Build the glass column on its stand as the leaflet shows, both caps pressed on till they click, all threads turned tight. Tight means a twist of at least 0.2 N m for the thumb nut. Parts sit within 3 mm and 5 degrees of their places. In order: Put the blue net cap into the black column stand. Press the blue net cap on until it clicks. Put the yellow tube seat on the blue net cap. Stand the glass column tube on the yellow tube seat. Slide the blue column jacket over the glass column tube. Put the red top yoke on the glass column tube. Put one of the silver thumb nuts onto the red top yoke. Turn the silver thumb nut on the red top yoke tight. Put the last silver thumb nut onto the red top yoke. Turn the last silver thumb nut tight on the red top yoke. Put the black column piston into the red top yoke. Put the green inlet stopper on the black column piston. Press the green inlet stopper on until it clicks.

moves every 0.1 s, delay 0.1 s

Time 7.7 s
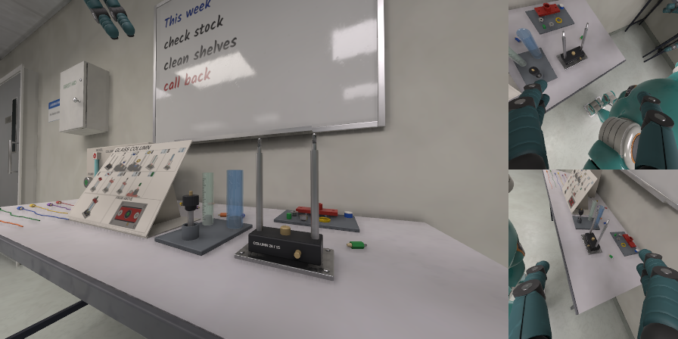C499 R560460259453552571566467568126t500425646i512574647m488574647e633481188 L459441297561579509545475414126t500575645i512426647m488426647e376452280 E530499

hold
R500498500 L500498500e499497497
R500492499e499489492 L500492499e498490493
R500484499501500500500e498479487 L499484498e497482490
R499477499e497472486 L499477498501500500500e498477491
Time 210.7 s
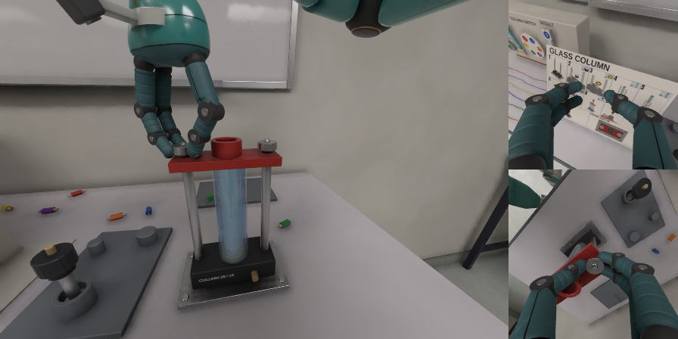C521 R480512303500600500413500550016t500483645i512515646m488517646e547463334 L367488269456553572585500552031t500525645i512476647m488477646e392451152 E458521

Rt500518491i500486494m500485494
Rt500521490i500484493m500483493
R500500500500502500500t500524488i500481492m500480492
R500500500500513500500
R500500500500522500500
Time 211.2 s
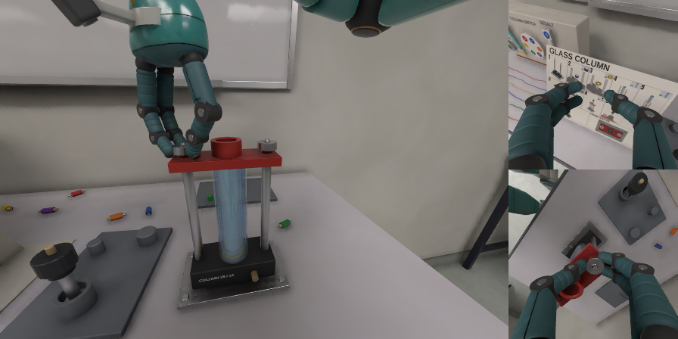C521 R480512303500600500415500553015t500484644i512515646m488517646e547463334 L367488269456553572585500552031t500525645i512476647m488477646e392451152 E458521

R500500500500517500500
hold
R500500500500502500500
hold
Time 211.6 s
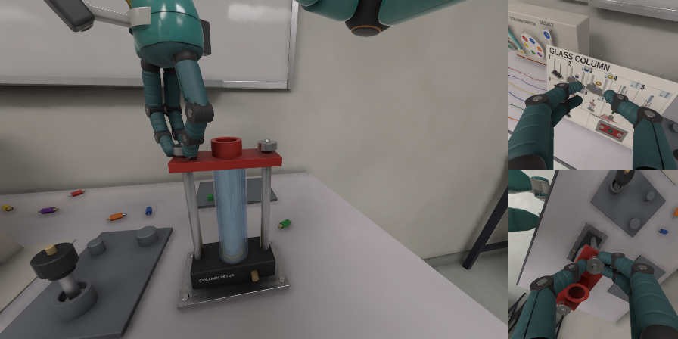C521 R480512303500600500429500570015t500484644i512515646m488517646e547463334 L367488269456553572585500552031t500525645i512476647m488477646e392451152 E458521

hold
R500500500500513500500
R500500500500524500500
R500500500500518500500
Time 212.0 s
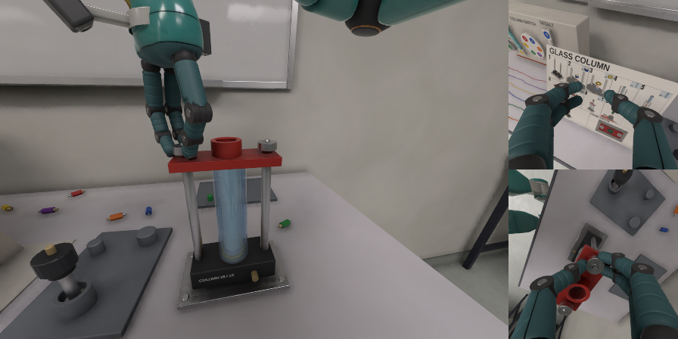C521 R480512303500600500434500575015t500484644i512515646m488517646e547463334 L367488269456553572585500552031t500525645i512476647m488477646e392451152 E458521

hold
R501500500500502500500
hold
hold
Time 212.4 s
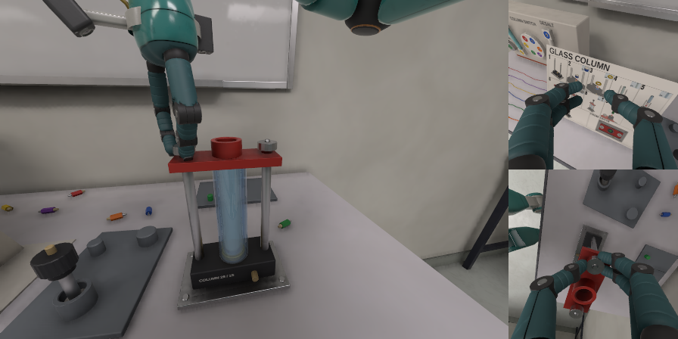C521 R480512303500600500446500584015t500484644i512515646m488517646e547462334 L367488269456553572585500552031t500525645i512476647m488477646e392451152 E458521

R501500500500513500500
R500500500499524500500e501495499
R500500500499519500500
hold
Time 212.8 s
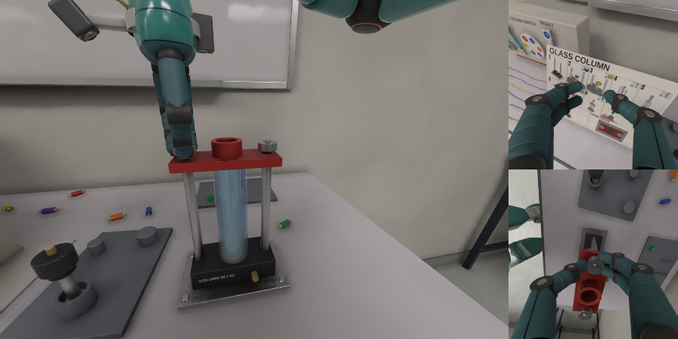C521 R479512303500600500464500593015t500484644i512514646m488518646e547462334 L367488269456553572585500552031t500525645i512476647m488477646e392451152 E458521

R502500501500503500500
R502500501
hold
R502500501500503500500
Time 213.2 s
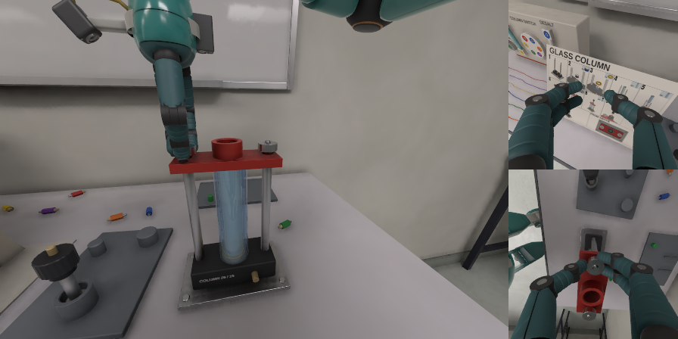C521 R479512303500600500467500594015t500484644i512513646m488518646e547461334 L367488269456553572585500552031t500525645i512476647m488477646e392451152 E458521

R502500501500513500500i500483493m500478491
R502500501500522500500
R503500501500518500500
Ri500487494m500477490
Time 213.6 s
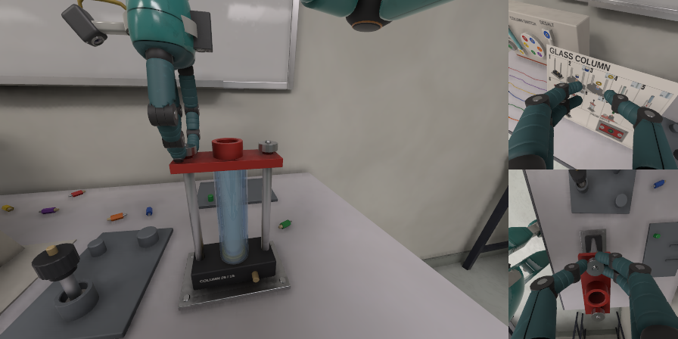C521 R479512303499600500488500599013t500485644i512510645m488519646e547461333 L367488269456553572585500552031t500525645i512476647m488477646e392451152 E458521

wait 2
Rt500512495i500494497m500487496
Rt500499500i500499500m500499500
Rt500498500i500501500m500501500
Rt500497500i500502500m500502500
Rt500497500i500503499m500503500
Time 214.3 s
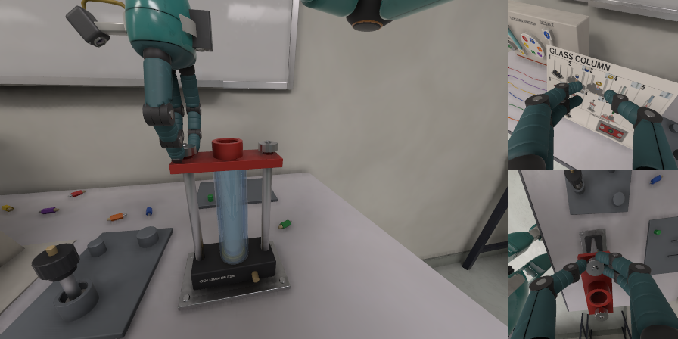C521 R479512303499600500489500599017t500482644i512512646m488520646e547461333 L367488269456553572585500552031t500525645i512476647m488477646e392451152 E458521

Rt500495500i500510500m500505500
Ri500513500m500506500
R504500501t500496501i500514501
Ri500508501
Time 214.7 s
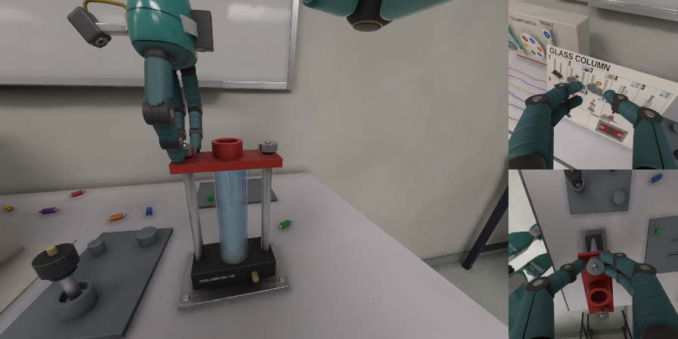C521 R479512303499600500489500599026t500478645i512519646m488524646e547461334 L367488269456553572585500552031t500525645i512476647m488477646e392451152 E458521

Ri500501501
Ri500498500m500499500
Ri500497500
Rm500497500
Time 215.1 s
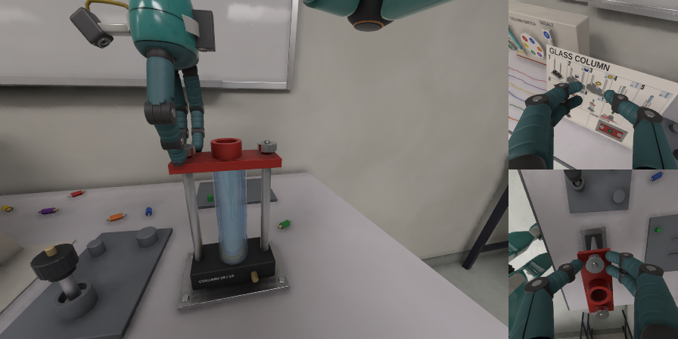C521 R480512303499600500489500599032t500476645i512525647m488526646e547461334 L367488269456553572585500552031t500525645i512476647m488477646e392451152 E458521

Ri500498500
hold
R500495500 L506503502499502500500t500509500i500492500m500491501
R500486500499501499500 L517509504498507500500i500491500
R499475501 L529516508496512500500t500508500
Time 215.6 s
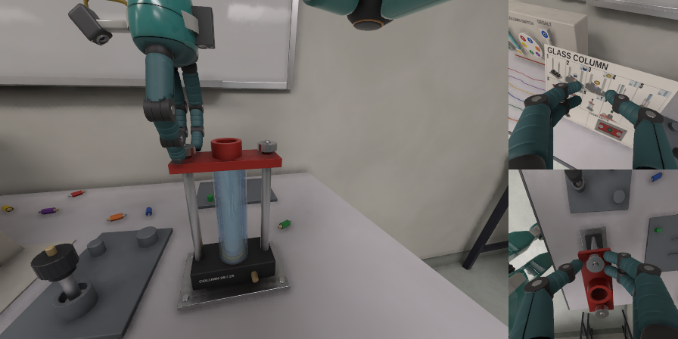C521 R480509303500600500490500599030t500476645i512523647m488524646e547460333 L370490270459554573587501549042t500530646i512471647m488471647e392451152 E458521

R499466502500501501500i500501500 L538521510495516500500m500496500
R499467514502504506500 L545524512494518499500
R499476532505511515500 L547524513494519499500
R499486546506516521500 L546524514494519500500
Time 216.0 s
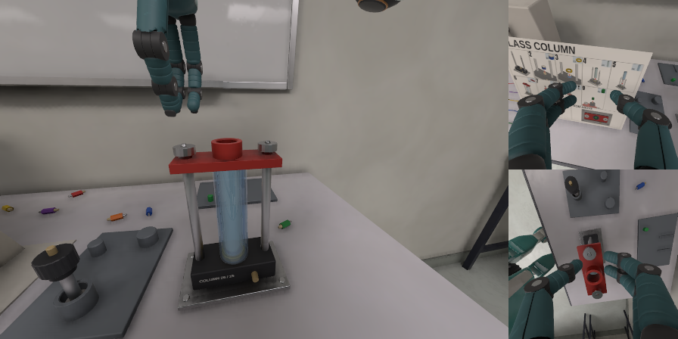C521 R479498307493600502495498600031t500476645i512523647m488524646e549455333 L386498274475560576596503528049t500534646i512467647m488467647e391453155 E458521

R499491552507517524500 L544523513495518500500e495504519
R498492553507517525500 L539521511495516499500
R498493552508517526500e547502492 L531516509496514499500
R497492553508518526500 L531515509496513500500
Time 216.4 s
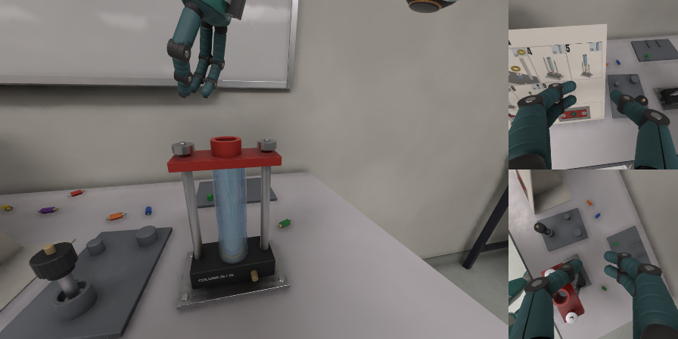C521 R477493330462591517522491597031t500476645i512524647m488524646e569455332 L405507280495565575600504503049t500534646i512467647m488467647e389455163 E458521

R498494552507518526500 L537520510495515500500
R497495552507517525500 L543524512494518500500
R497495549507517524500 L545524514494519500500
R497495541506514520500 L546525514494519499500e501507539
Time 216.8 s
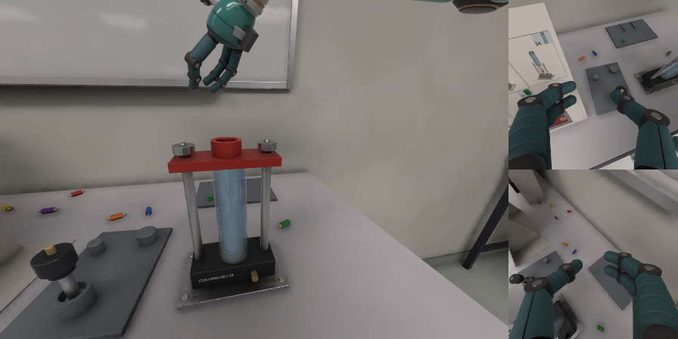C521 R475489355438566543553495585031t500476645i512524647m488524646e586458328 L424518285514572568597504476049t500534646i512467647m488467647e387459178 E458521

R498497530505510515500 L544524513494518499500
R498498518503507510500 L537520511495516500500
R499500507 L528515508497512500500
L516508505498507500500
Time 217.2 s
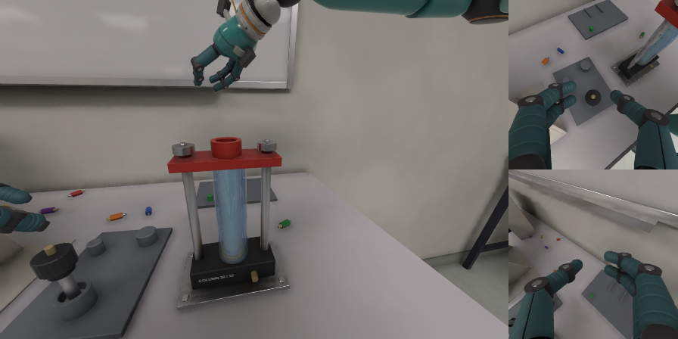C521 R475488364434554552562500578031t500476645i512524647m488524646e587461328 L441527290530576558589501454049t500534646i512467647m488467647e389463192 E458521

R500500500 L506504502
hold
hold
hold
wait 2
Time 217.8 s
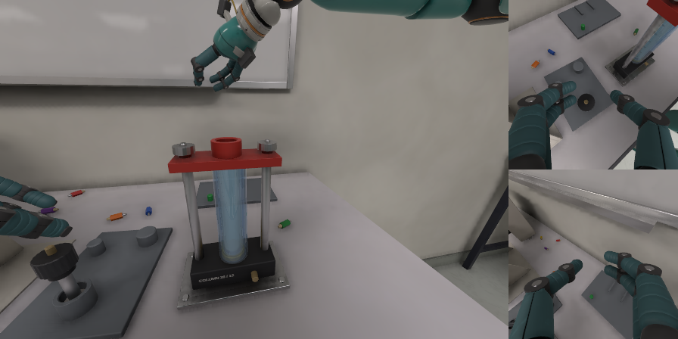C521 R475488364434554552562500578031t500476645i512524647m488524646e587461328 L442528290531577556588500452049t500534646i512467647m488467647e389463194 E458521

hold
L494507500
L489514501
L491521501
L497523501
L500521501e501510503
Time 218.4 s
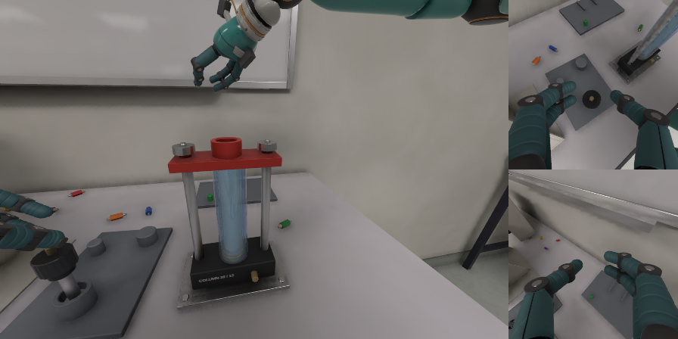C521 R475488364434554552562500578031t500476645i512524647m488524646e587461328 L439535291531577556588500452049t500534646i512467647m488467647e389468194 E458521

L500517500e501507503
L500514500e500507502
L500513499e500508501
L500506500e500504500
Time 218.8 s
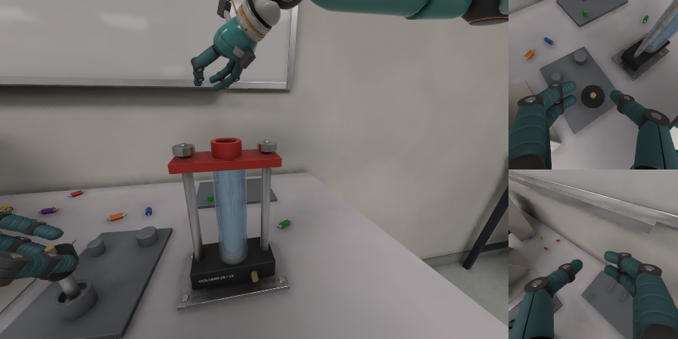C521 R475488364434554552562500578031t500476645i512524647m488524646e587461328 L439541291531577556588500452049t500534646i512467647m488467647e389471195 E458521

hold
hold
hold
hold
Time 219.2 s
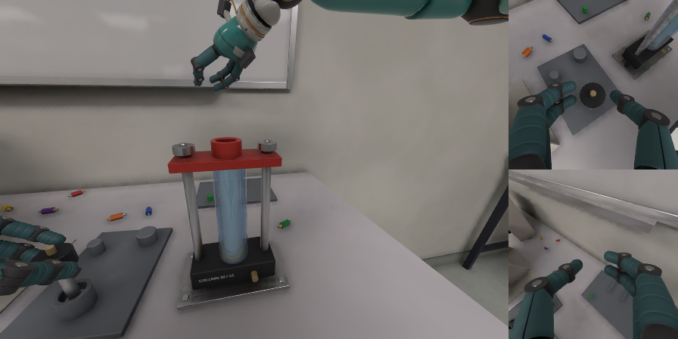C521 R475488364434554552562500578031t500476645i512524647m488524646e587461328 L439543291531577556588500452049t500534646i512467647m488467647e389472195 E458521

L500500500
Lt500496500i500505500m500505500
Lt500495500i500506500
Lt500495500m500506500
Lt500495500i500506500m500506500
Lt500495500i500506500m500506500
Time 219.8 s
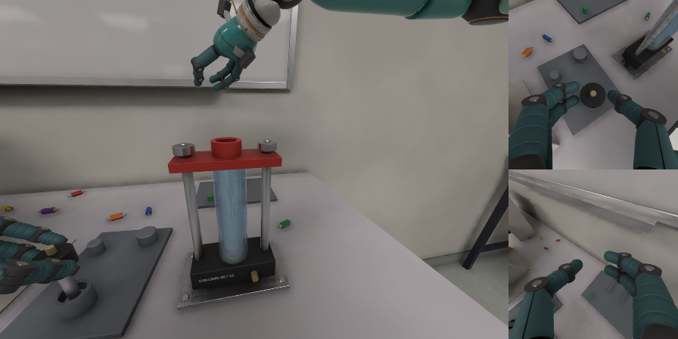C521 R475488364434554552562500578031t500476645i512524647m488524646e587461328 L439543291531577556588500452040t500529646i512473647m488472647e389472195 E458521

Lt500495500i500506500m500506500
Lt500495500i500506500m500506500
Lt500499500i500506500m500501500
Lt500497499i500503499m500503499
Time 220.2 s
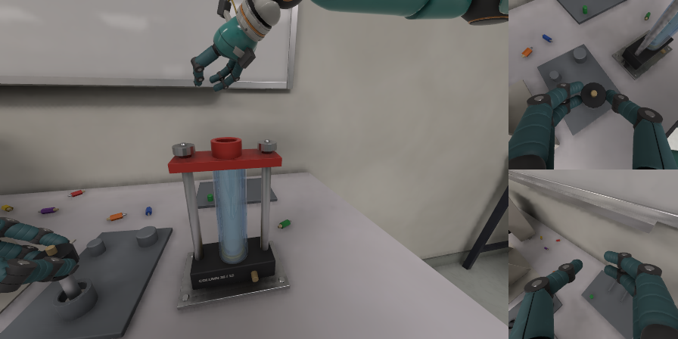C521 R475488364434554552562500578031t500476645i512524647m488524646e587461328 L439543291531577556588500452031t500526646i512479647m488477647e389472195 E458521

Lt500490497i500507497m500508497
Lt500484495i500511496m500512496
Lt500482494i500512496m500513496
Li500512496m500513496
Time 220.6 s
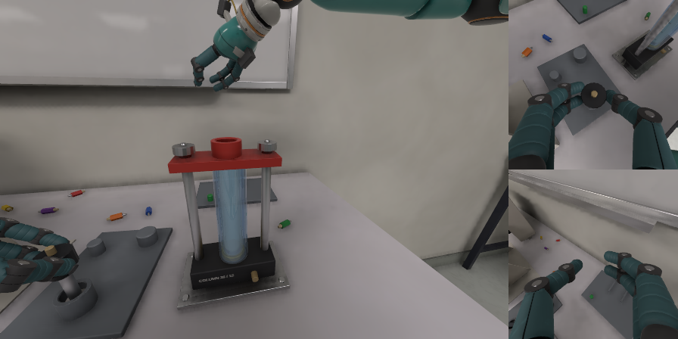C521 R475488364434554552562500578031t500476645i512524647m488524646e587461328 L439543291531577556588500452028t500524646i512480647m488478647e389472195 E458521

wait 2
L500494500
L500488500
L500484501
L500483500
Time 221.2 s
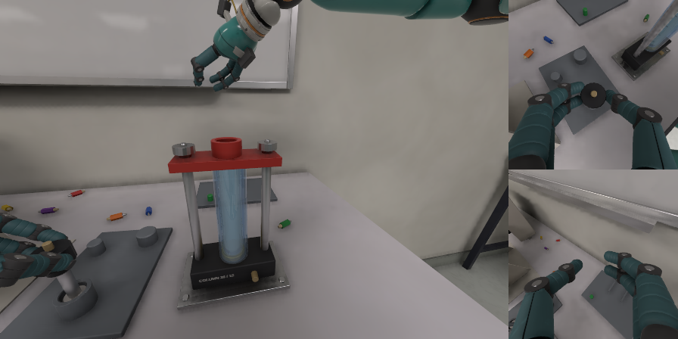C521 R475488364434553552562500578031t500476645i512524647m488524646e587461328 L439540291531577556588500452028t500524645i512480647m488478647e389470194 E458521

L499475500
L500466500e500479495
L503458501e501474496
L505453502500501500500e502474497
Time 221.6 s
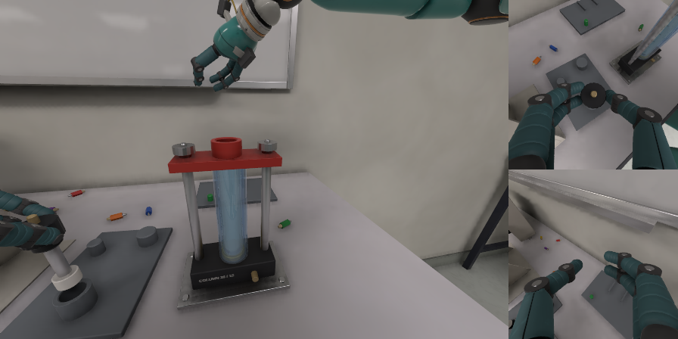C521 R475488364434553552562500578031t500476645i512524647m488524646e587461328 L439527291531577556588500452028t500524645i512480647m488478647e389461193 E458521

L509450503e503475500
L512447504500502500500e504475502
L514445504500502500500e506474504
L514445505500502500500e507474505
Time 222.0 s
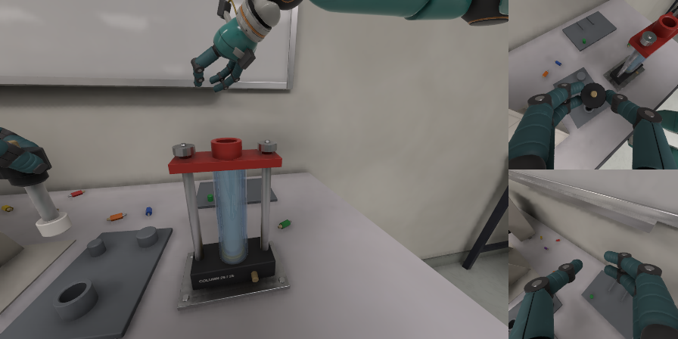C521 R475488364434554552562500578031t500476645i512524647m488524646e587461328 L444505292532577556587500450028t500524645i512480647m488478647e391450193 E458521

L514445505e508475506
L516447506500502500500e509477509
L522451508500503500500e512477515
L531457511500504500500
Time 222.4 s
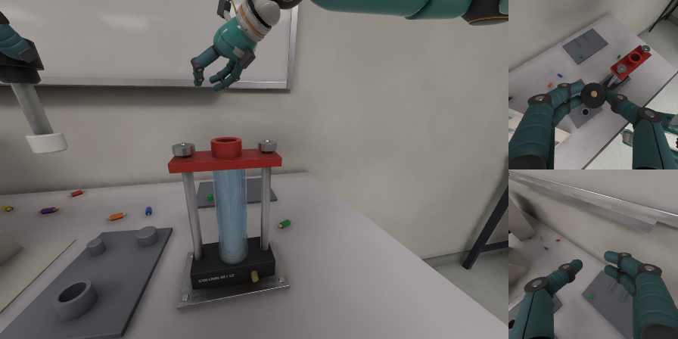C521 R475488364434554552562500578031t500476645i512524647m488524646e587461328 L450482294533576555585500448028t500524645i512480647m488478647e395440198 E458521

L541471514500504500500
L548485517500505500500
L552498518500505500500
L552506518500505499500e525493536
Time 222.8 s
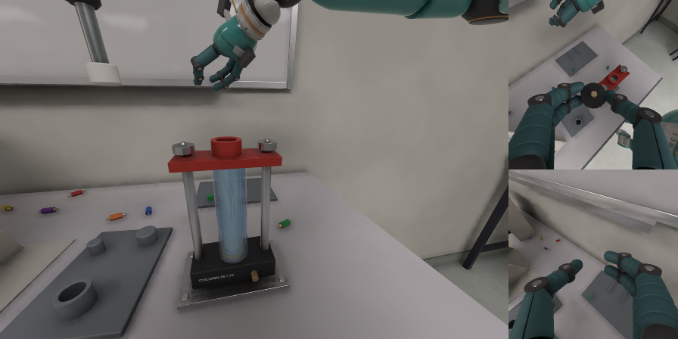C521 R475488364434554552562500578031t500476645i512524647m488524646e587461328 L469471301537577552581500442028t500524645i512480647m488478647e404434212 E458521

L549515516501504499500
L543519515501503500500
L532520511500502500500
L521514507500502500500
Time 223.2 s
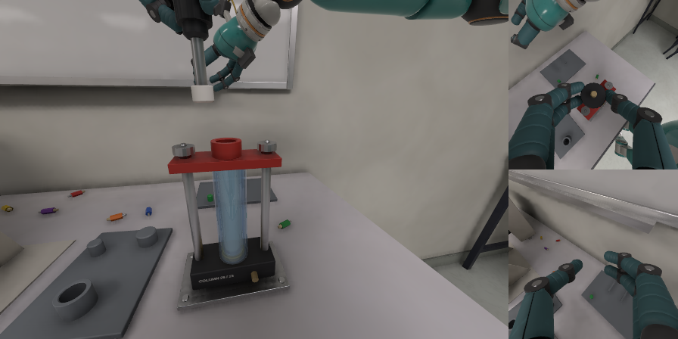C521 R475488364434554552562500578031t500476645i512524647m488524646e587461328 L489478307540577550578500437028t500524645i512480647m488478647e414434226 E458521

L510507503
hold
L500500500
hold
